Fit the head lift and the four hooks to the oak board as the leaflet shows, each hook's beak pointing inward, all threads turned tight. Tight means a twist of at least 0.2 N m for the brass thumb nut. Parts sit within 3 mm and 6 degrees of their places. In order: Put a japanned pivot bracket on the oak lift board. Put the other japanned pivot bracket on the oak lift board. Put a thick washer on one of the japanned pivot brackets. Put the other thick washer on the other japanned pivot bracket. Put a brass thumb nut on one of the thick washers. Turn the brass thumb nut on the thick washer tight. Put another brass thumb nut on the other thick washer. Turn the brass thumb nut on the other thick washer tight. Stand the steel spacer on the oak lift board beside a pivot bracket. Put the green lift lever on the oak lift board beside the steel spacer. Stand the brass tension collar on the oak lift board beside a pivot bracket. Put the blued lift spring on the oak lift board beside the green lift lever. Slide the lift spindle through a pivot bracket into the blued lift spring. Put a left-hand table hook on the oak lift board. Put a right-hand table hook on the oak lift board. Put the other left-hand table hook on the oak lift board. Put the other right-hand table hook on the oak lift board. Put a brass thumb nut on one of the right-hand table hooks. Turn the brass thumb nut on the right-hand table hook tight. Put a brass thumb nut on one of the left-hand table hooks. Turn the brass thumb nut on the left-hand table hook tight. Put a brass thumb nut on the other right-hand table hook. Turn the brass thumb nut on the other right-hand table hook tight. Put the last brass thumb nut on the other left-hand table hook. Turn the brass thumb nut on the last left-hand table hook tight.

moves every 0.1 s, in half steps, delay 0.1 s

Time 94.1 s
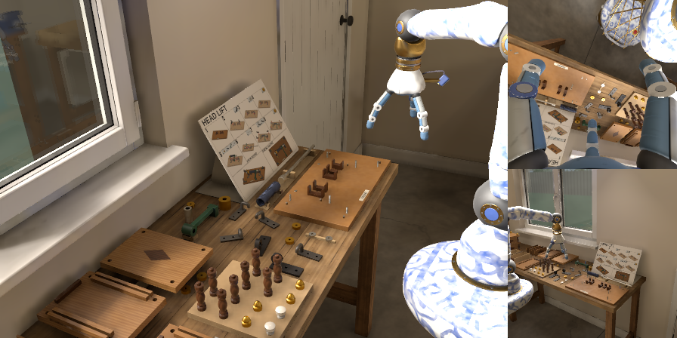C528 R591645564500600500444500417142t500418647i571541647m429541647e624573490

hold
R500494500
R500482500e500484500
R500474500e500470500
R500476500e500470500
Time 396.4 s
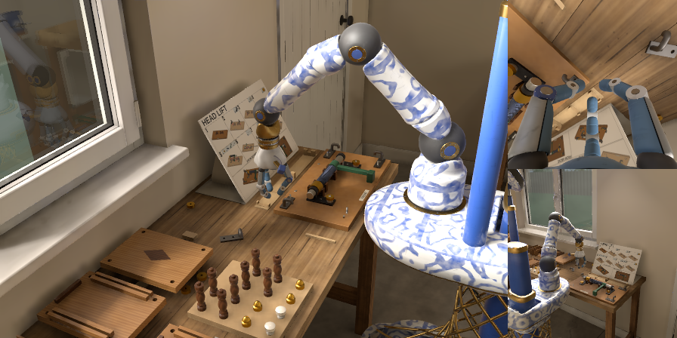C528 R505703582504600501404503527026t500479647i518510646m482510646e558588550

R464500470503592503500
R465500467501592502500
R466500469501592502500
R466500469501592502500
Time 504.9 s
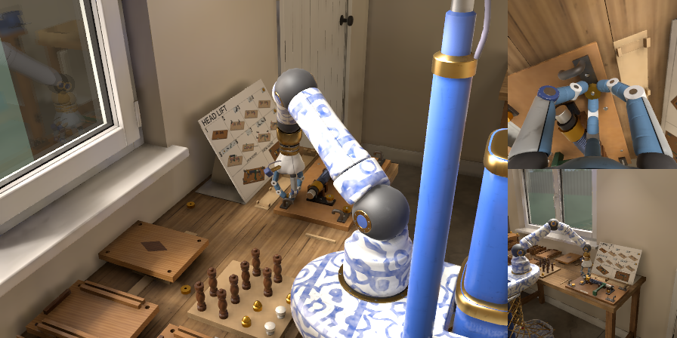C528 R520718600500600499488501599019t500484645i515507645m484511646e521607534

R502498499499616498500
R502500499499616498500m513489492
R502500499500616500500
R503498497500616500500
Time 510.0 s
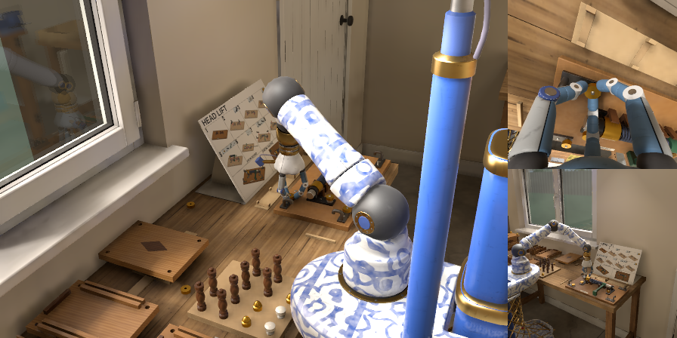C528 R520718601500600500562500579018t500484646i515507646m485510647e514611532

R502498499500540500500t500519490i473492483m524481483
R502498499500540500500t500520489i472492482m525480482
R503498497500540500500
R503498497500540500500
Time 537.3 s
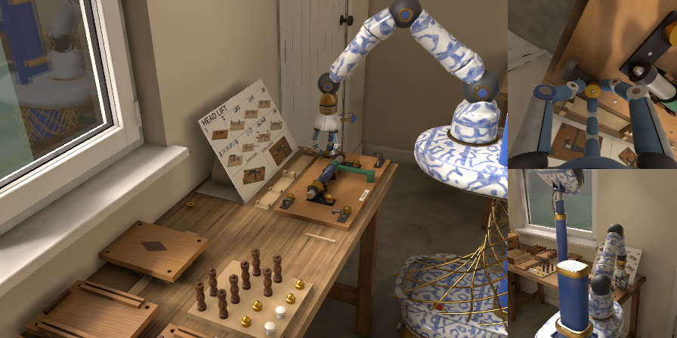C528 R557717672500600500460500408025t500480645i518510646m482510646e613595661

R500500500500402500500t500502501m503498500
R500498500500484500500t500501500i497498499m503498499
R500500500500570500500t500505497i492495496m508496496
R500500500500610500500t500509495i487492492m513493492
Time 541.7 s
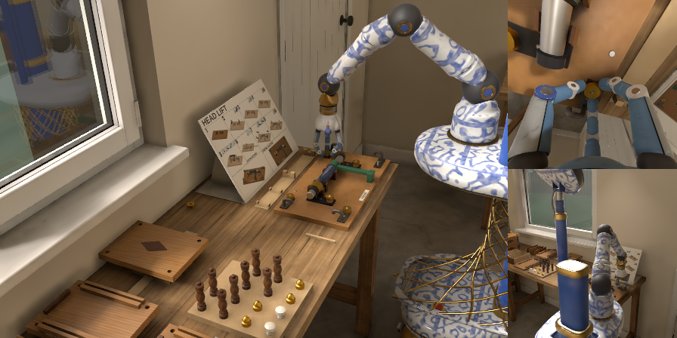C528 R558717672500600499419500559025t500480646i519509646m482511646e608597644

R500494503501388502500
R500498500500386500500
R500500500500384500500
R498500501500382500500i500501500e507498530
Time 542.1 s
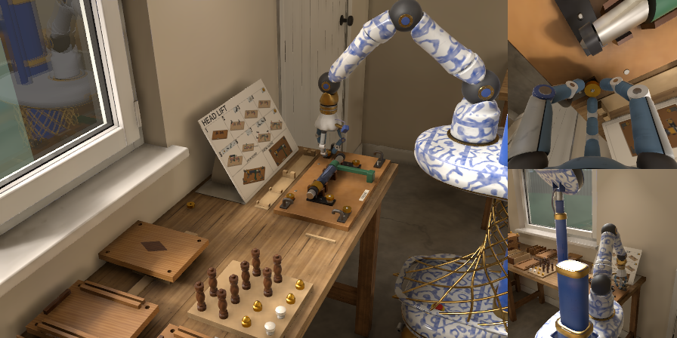C528 R558716672500600500401500485029t500478646i520511646m481511646e611595652

R500500500500384500500
R500502500500386500500
R501502502501384502500
R500504500501384502500t500502500i498499500m502499500
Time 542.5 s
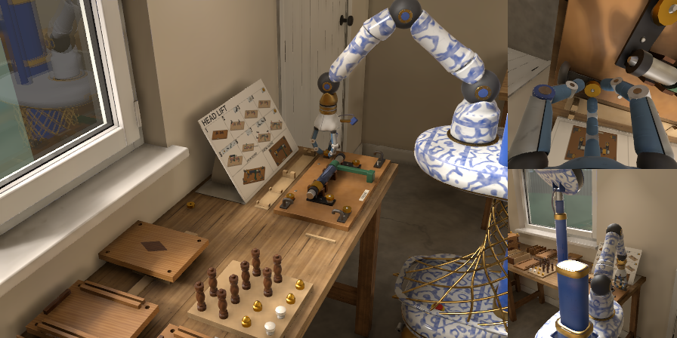C528 R557717672500600499450500413029t500478646i520511646m480511646e612595659

R500502500500384500500t500504500i496498500m504498500
R500500500500402500500
R500500500500484500500t500499500i499499500m501500500
R500500500500570500500t500501499i496497498m504498498
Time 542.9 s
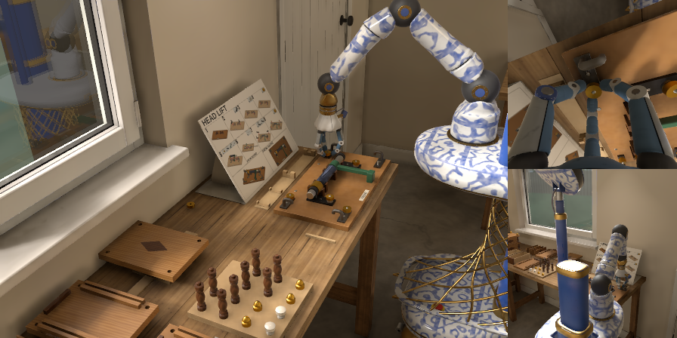C528 R557717672500600499531499405024t500481646i518511647m483510647e614595667

R500500500500610500500t500506497i491494495m509495495
R500498500500616500500t500510495i485493492m513491492e489496457
R500498500500616500500m513492493
R500498500500616500500t500508497
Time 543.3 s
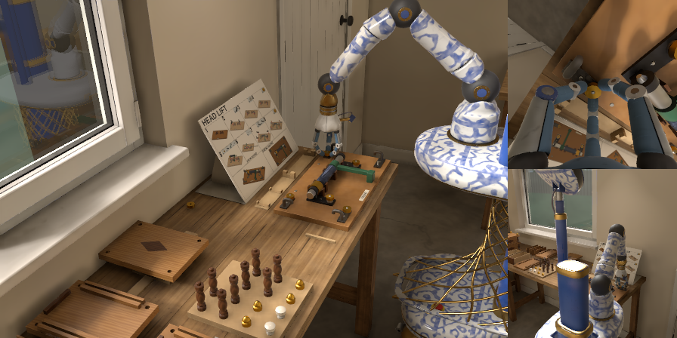C528 R558717672500600500474500403021t500483645i518508646m485510646e612595661

R498498501500616500500
R498498501500616500500
R500498500500618500500m511492494
R500498500500618500500t500506497i489496495m508494496
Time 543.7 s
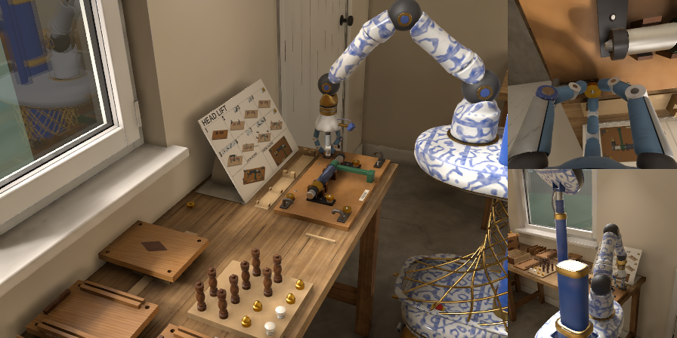C528 R558717672500600500405500469020t500482645i518507646m486510645e610595653

R500498500500616500500t500502499i496499499m503498499e491508458
R500498500498598501500t500499500i501500500m500501500
R500496500498516501500t500499500i501501500m499501500
R500494500500430500500t500499500i501501500
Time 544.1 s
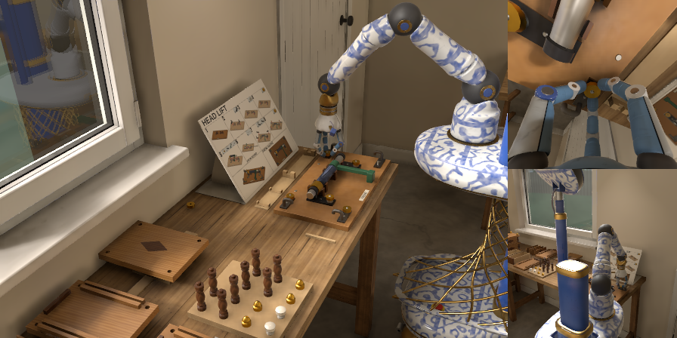C528 R558717672500600500414500551022t500481646i518507646m484510646e609597645

R500494500502390499500
R500498500500384500500
R498500501500384500500t500501499
R500500503501384502500e507498530
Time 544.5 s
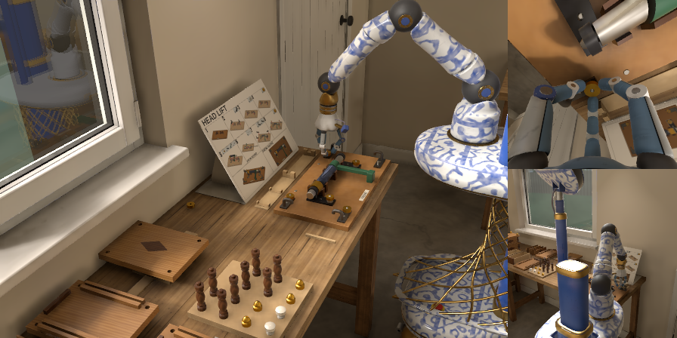C528 R557716672500600500401500485025t500480646i519508646m483510646e610595652

R501500502501384502500
R500502500500384500500
R500504500500384500500m499501500
R500504500500384500500t500499502i500502501m500499501
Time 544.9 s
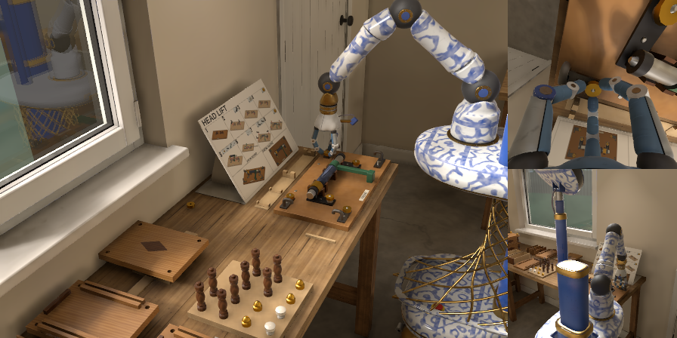C528 R557717672500600500450500414025t500480645i520509646m484511646e612595659

R500502500500384500500t500501502m502498501
R500500500500400500500t500502501i500502500
R501498502500484500500t500501499i495498498m503498498
R503500500500572500500t500505497i490494495m509496495
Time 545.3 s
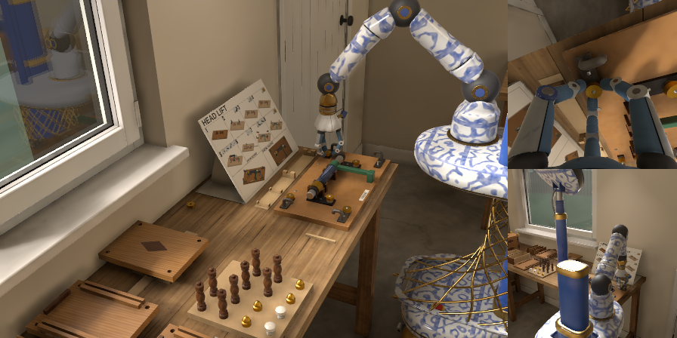C528 R557717672500600499531499405025t500481647i520511647m483509647e614596668

R502500499500610500500t500509496i485491493m514492492e489496457
R500498500500616500500t500509496i486493493m514491492
R500498500500616500500
R500498500500616500500i486495494
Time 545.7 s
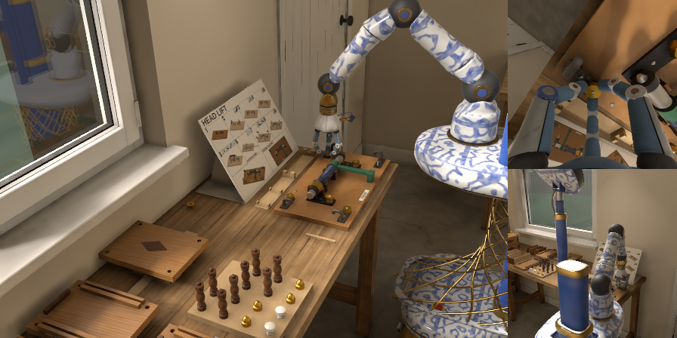C528 R557717672500600500464500407020t500483645i517508645m485509646e612595660

R500498500500616500500
R500498500500616500500
R500498500500616500500
R499498498499616498500t500506497i489496495m509494495
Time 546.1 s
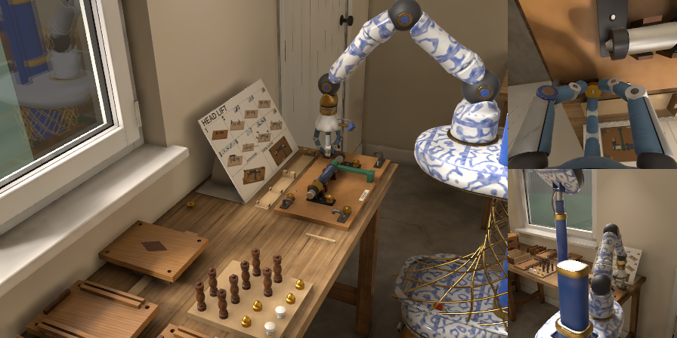C528 R558717672500600500405500470019t500483645i517508646m485508646e610595653

R499498498498616501500t500502499i496499499m503498499e489508459
R500498500500608500500t500500499i501500500m500501500
R500498500500566500500t500499500i501501500m499501500
R498500501500522500500t500499500i502502500m499501500
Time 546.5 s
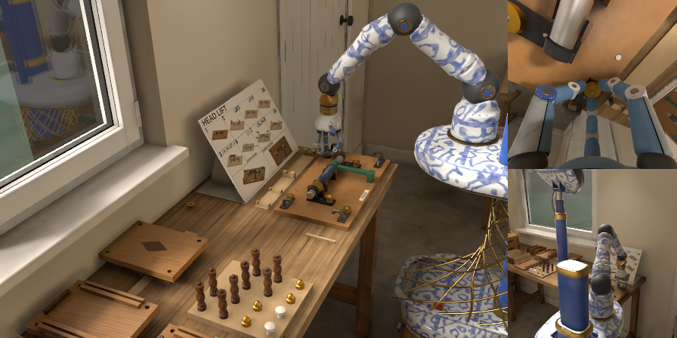C528 R558717672500600500411500545021t500481646i517508646m484508646e608597644

hold
Ri501501500
R500500500500492500500m500500499
R500496500500450500500t500501499
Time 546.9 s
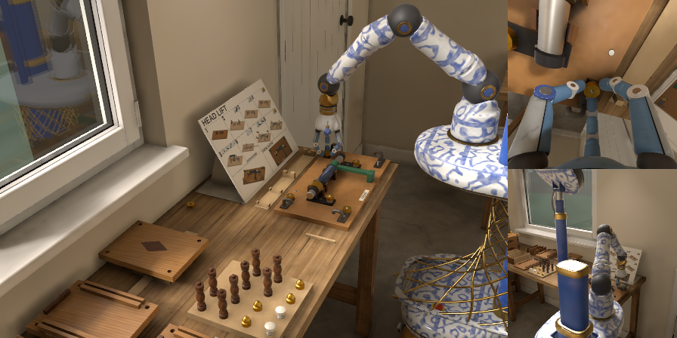C528 R557717672500600500421500561025t500479646i519509646m483509646e608597644

R500494500500406500500i499500500
R500496500501388502500t500501499
R500498500501384502500
R500498500500384500500t500501500
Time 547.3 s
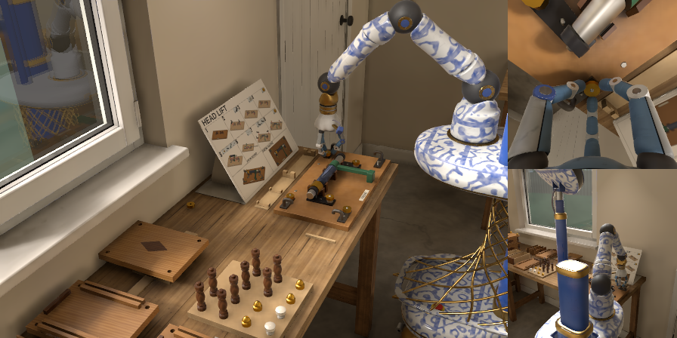C528 R557717672500600500400500507025t500480645i519509646m483509645e610595649

R498498501500384500500
R500502500500384500500e507500530
R500504500500384500500i500499500
R500504500500384500500
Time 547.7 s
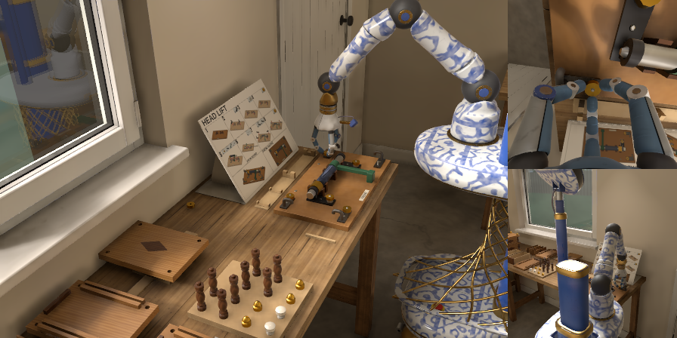C528 R557717672500600500432500426024t500480645i519510646m483509645e612595657

R500502500500386500500t500497501i498500500m500500501
R501500502501386502500t500499500m501500500
R500500500501400502500t500504499i492496497m506497498
R500500500500482500500t500510497i487493494m512494494
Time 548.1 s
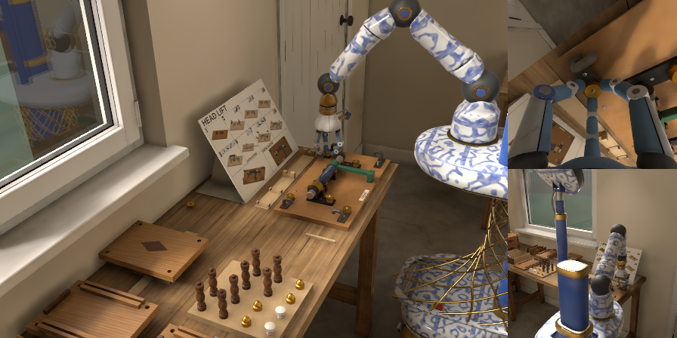C528 R557717672500600499503499400025t500479646i519510646m483509646e613595665

R500500500500570500500t500510496i487492493m513493493
R500500500500610500500t500507497
R500498500500618500500i486493493e491498458
R500498500500618500500
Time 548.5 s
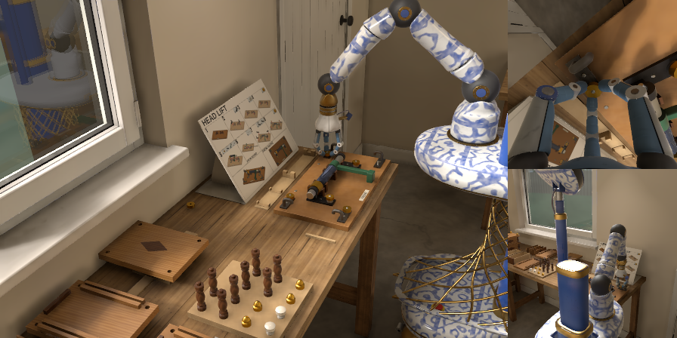C528 R557717672500600500486500401019t500483645i517509646m485508645e613595663

R500498500500616500500i486494493
R500498500497614500500
R500500500498616501500e490504461
R499500498500616500500
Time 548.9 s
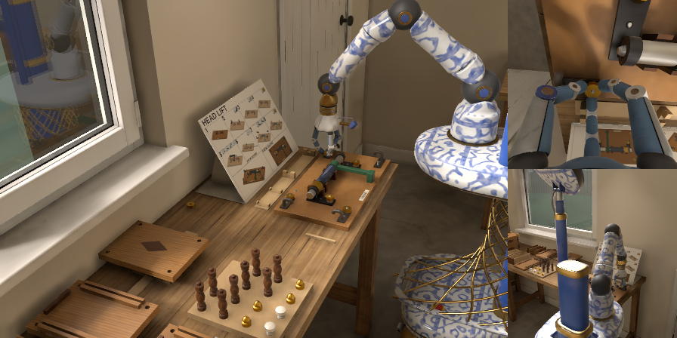C528 R557717672500600500420500440019t500482645i517509646m485507645e611595655

R499498498500616500500t500505497i490496495m508496496
R499498498499616498500t500502499i497499499m503499499
R499498498500600500500t500501500i501501500m500501500
R499496498500518500500t500499500i502501500m500501500
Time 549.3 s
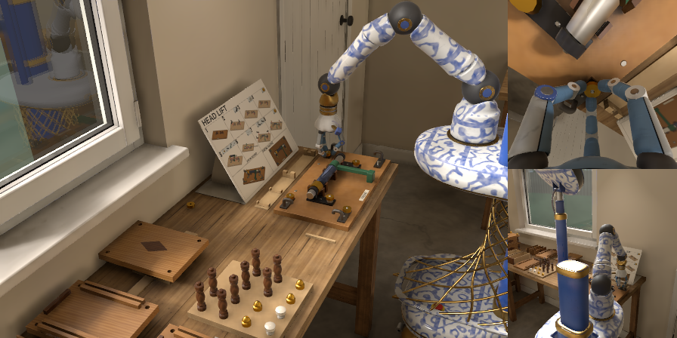C528 R558717672500600500406500535020t500481645i517508645m484507645e609597646

R500494500500430500500m500501500
R500496503500390500500
R500498500501382502500m501500499e507492533
R498500501501382502500
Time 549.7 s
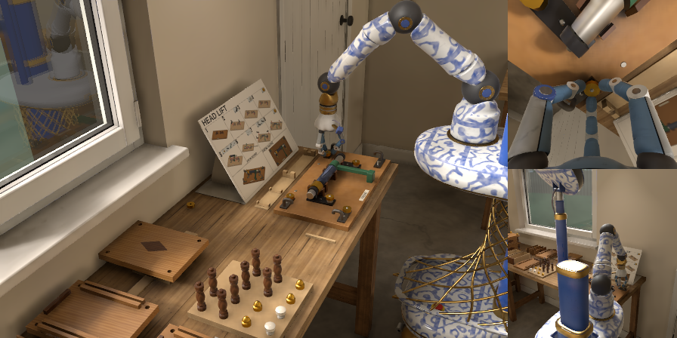C528 R557717672500600500400500508024t500480645i518509646m483508646e610596649

R498500501500382500500t500502499
R500500500500384500500
R501502502500384500500
R500504500500384500500t500501500
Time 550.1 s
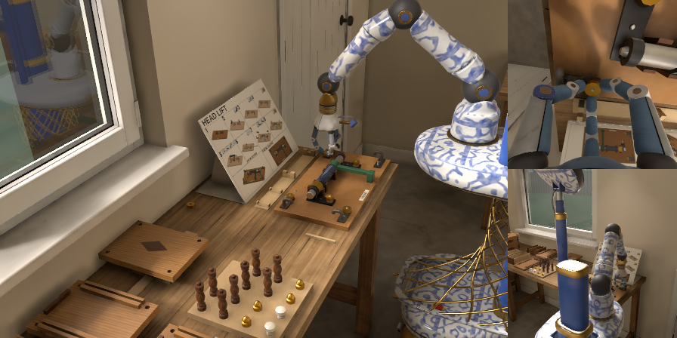C528 R557717672500600500424500434024t500480645i519510646m483508645e612595657

R500504500500384500500t500499502i499500501m500502502
R501502502501384502500t500501502i501501501m502501502e506502529
R501500502501402502500t500498501m500501501
R500500500500484500500t500503499i494497498m505498498
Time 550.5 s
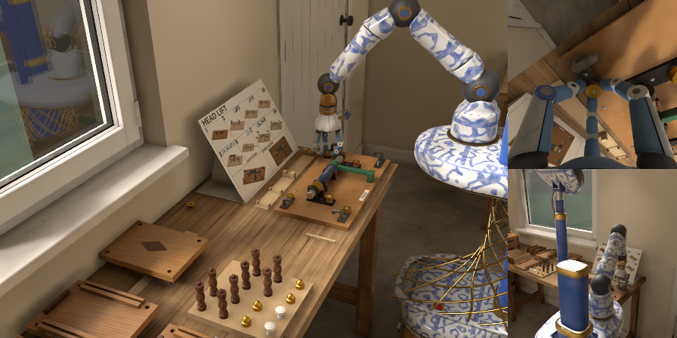C528 R557717672500600499504499400025t500480646i519511646m483509646e613595665

R500500500500570500500t500507496i488493494m511495494
R502500499500610500500t500511495i485491492m514492492
R500498500500618500500t500508496i485494493
R499498498499618498500
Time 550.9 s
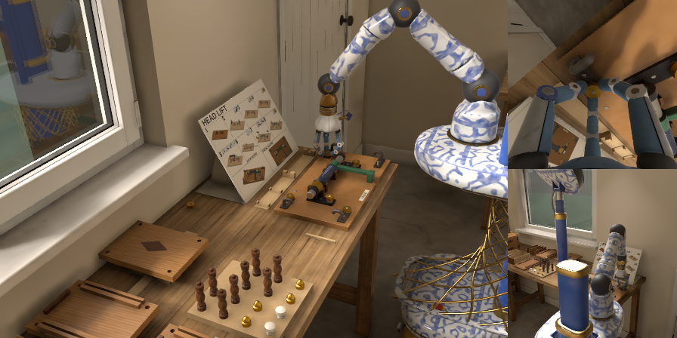C528 R557718672500600500497500400020t500483645i518508646m485509646e612595662

R499498498498616501500m512493494
R500498500500616500500m512494494
R499498498500616500500e491504458
R497498500500616500500
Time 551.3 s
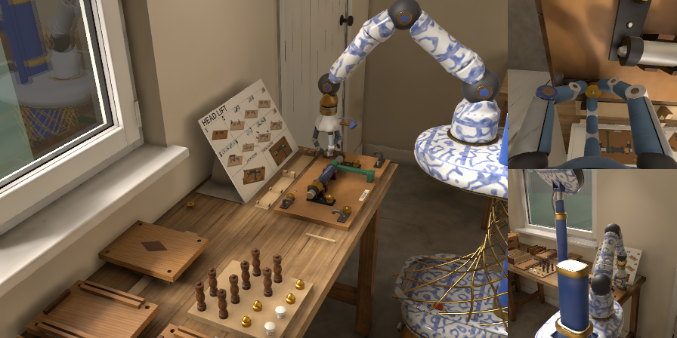C528 R558718672500600500414500450019t500483645i518508645m485508645e611595655

R497498500500616500500t500507497i489497495m509496495
R497498500500616500500t500503499i496499499m503499499
R499498498498608501500t500500499i501501500m500501500
R497498500498566501500t500499500i501501500m499501500e496506474
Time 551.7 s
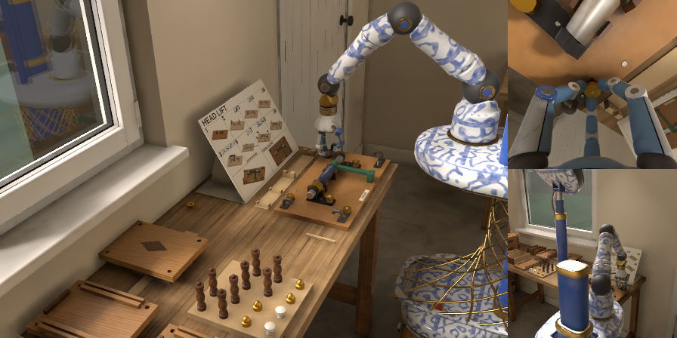C528 R558718672500600500406500535020t500481645i517507646m485507645e609597646

R497498500500522500500i502501500
Ri501501500
R500500500500500500500m501500499
R501500502500492500500t500502499
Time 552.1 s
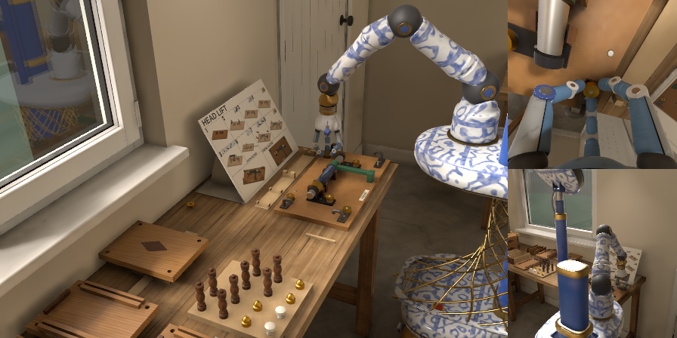C528 R557717672500600500421500561025t500479646i519508646m483508646e608597643

R501498502500450500500
R501496502500406500500m501501500
R500494500500386500500t500502499
R500496500501384502500t500502499m501500500
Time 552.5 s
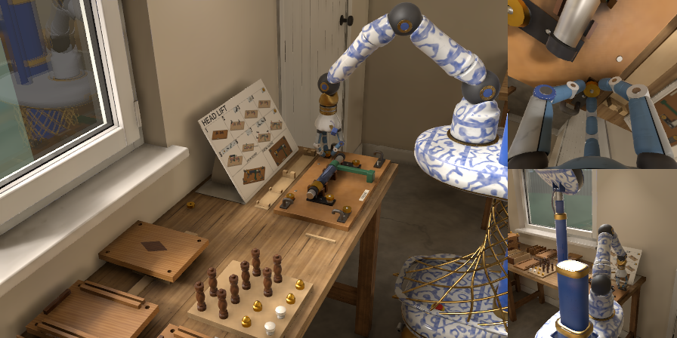C528 R557717672500600500404500529024t500480645i519508646m483509645e609596647

R500500500501384502500
R498500501500384500500t500502499
R498500501500384500500
R501502502500384500500
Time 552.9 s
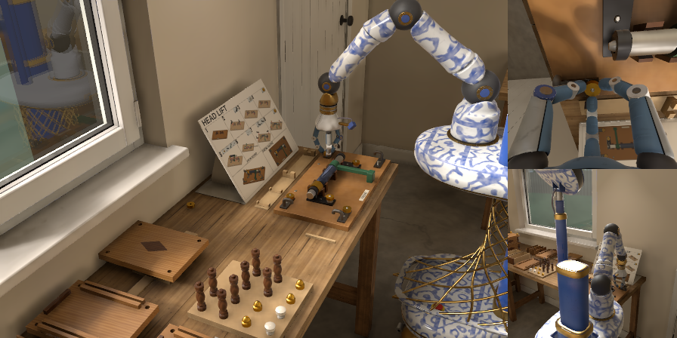C528 R557717672500600500418500443023t500481645i519509646m484509645e611595655

R500504500500384500500i499499500e505502530
R500504500501384502500t500499502i498501501m500501501
R500502500501384502500t500500502i500502500m498502501
R501500502500400500500t500498501i497499499m502500500
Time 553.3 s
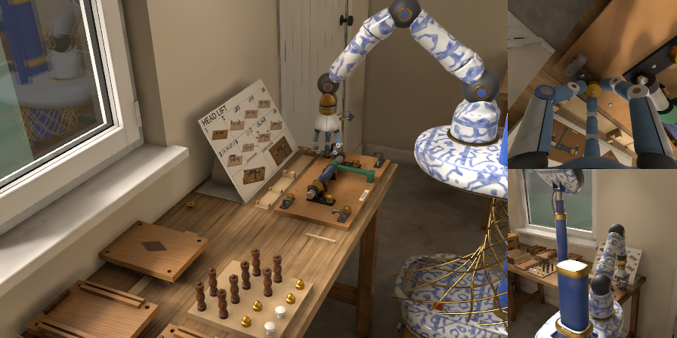C528 R557717672500600499492499400024t500481645i520510646m483509646e613595663

R500500500500482500500t500505498i490495496m509495496
R502500499500572500500t500509496i485492493m515492493
R500500500500610500500t500510496i485492493m515491493
R498498501500618500500m514492493
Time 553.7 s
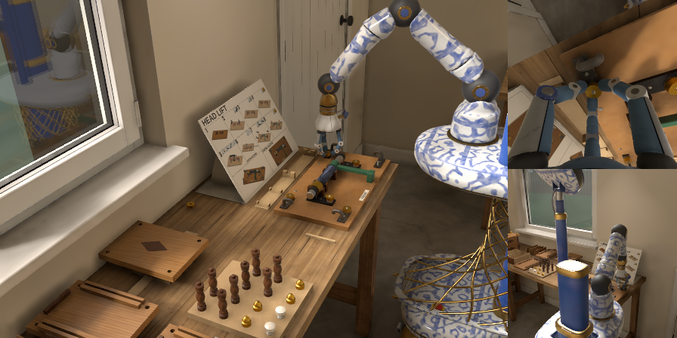C528 R557717672500600500508500400020t500483645i517508646m485509646e613595665

R500498500500618500500t500508496i485494493
R500500500500616500500e491502458
R500498500499616498500m513493493
R499498498499616498500i484495493
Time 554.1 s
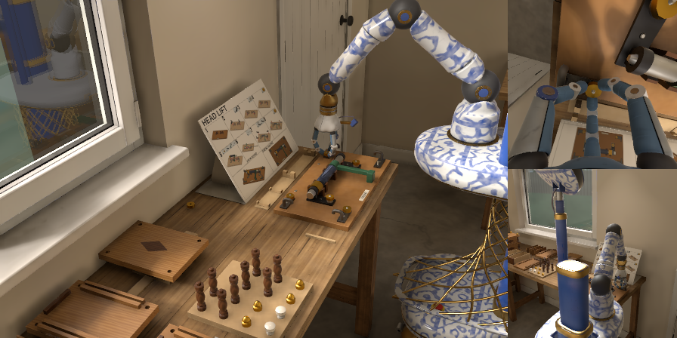C528 R558718672500600500427500432019t500483645i518508646m486508646e611595656

R500500500500616500500
R500500500500616500500t500507497i488497495m510495495
R499498498500616500500t500502499i496499499m504499499e491508458
R497498500500600500500t500499500i501500500m500501500
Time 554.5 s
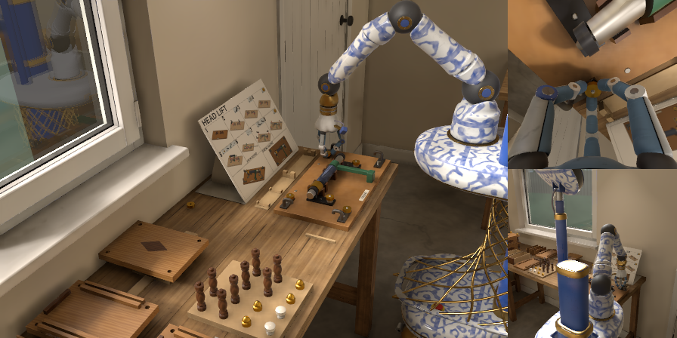C528 R558717672500600500401500514019t500482645i517507646m485507646e609596649

R497496500500518500500i501501500m499501500
R498494501500430500500t500499500i502502500
R501496502501388502500t500500499m500501499
R500498500501382502500
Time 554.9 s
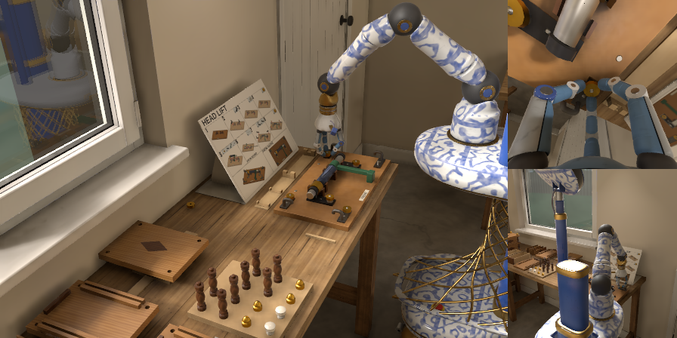C528 R557717672500600500404500530024t500479646i519508646m483508646e609596647

R500500500500384500500
R498500501500382500500e506498532
R500500500500384500500m498501500
R500502500500384500500t500500501m498502501
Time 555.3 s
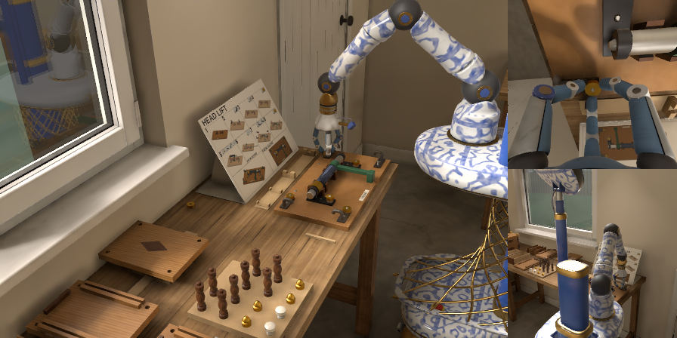C528 R557717672500600500418500443025t500479645i520509646m484509645e611595655

R501504502500384500500
R501504502501384502500i498501500m501500501
R500502500501384502500t500503501i500502501m503498501
R500500500502400499500t500499500i499501500m501500500
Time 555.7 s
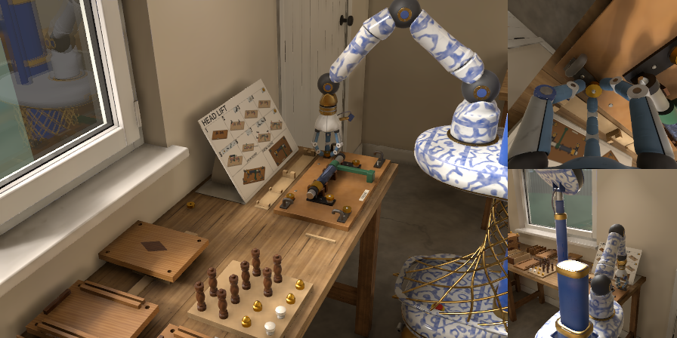C528 R557717672500600500492499400027t500479646i520510646m482510646e613595663

R500500500500484500500t500503499i494497498m505497498
R500500500500572500500t500508497i488493495m510494495
R500498500500610500500t500512495i484491492m515491492
R500498500500616500500e491496458
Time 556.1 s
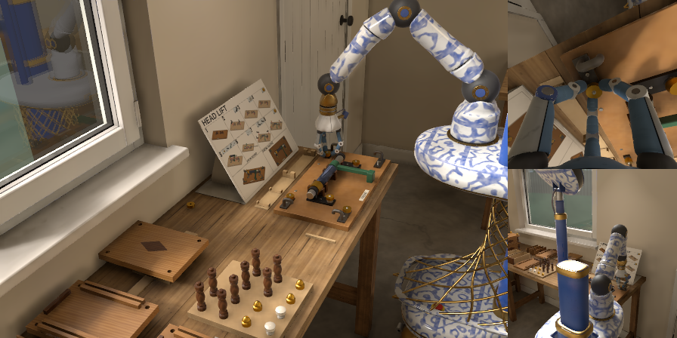C528 R557718672500600500507500400021t500483645i518509646m485509646e613595665

R500498500498616501500i484494493
R499498498498616501500i484496493
R497498500500618500500
R497498500499616498500
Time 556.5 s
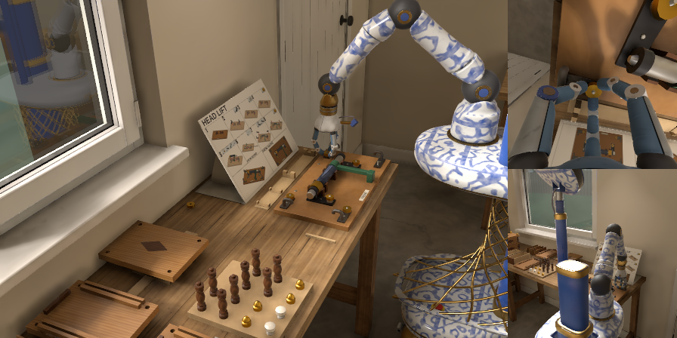C528 R558718672500600500435500424019t500483645i518506646m486509646e611595657

R497498500500616500500e491506458
R497498500500616500500t500507497i488497495m509493495
R497498500500616500500t500503499i495500499m503497499
R497498500500608500500t500499500i500502500m499499500
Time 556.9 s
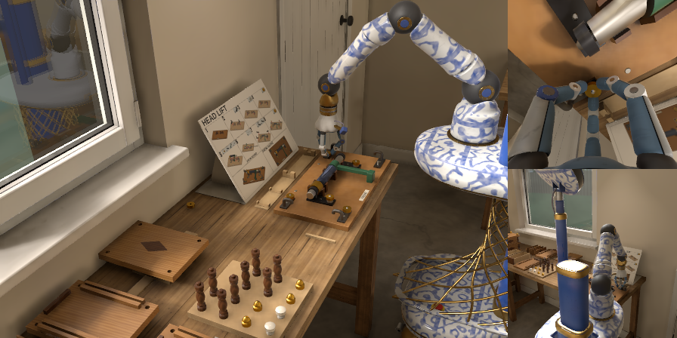C528 R558718672500600500401500514019t500483645i519504645m487510646e609596648

R497498500500568500500t500499500i500504500m497499500
R500500500500524500500t500500499i501504500
Rt500500499i502502500m498500499
Ri501501500m499500500
